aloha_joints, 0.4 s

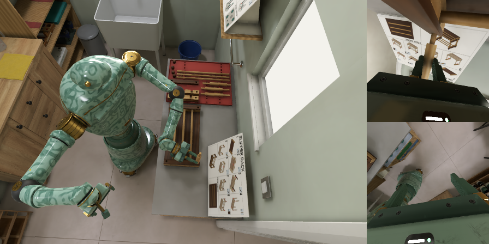R joints 139 76 -108 106 159 -139 84, 403 -424 310, 0 0 -100, 0 -100 0, 110. L joints 88 3 -115 79 32 -96 -36, 657 7 116, 97 10 -22, -10 100 0, 22. Torso joints 302. Base. Camera 718 -326 1297, -19 38 -90, 86 51 3
[1.541, 0.060, -1.999, 1.382, 0.560, -1.674, -0.632, 0.20, 2.434, 1.332, -1.883, 1.854, 2.767, -2.424, 1.466, 1.00, 0.302, 0.000, 0.000, 0.000]

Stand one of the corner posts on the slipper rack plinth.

[1.525, 0.055, -2.006, 1.367, 0.545, -1.668, -0.623, 0.00, 2.434, 1.332, -1.883, 1.854, 2.767, -2.424, 1.466, 1.00, 0.302, 0.000, 0.000, 0.000]
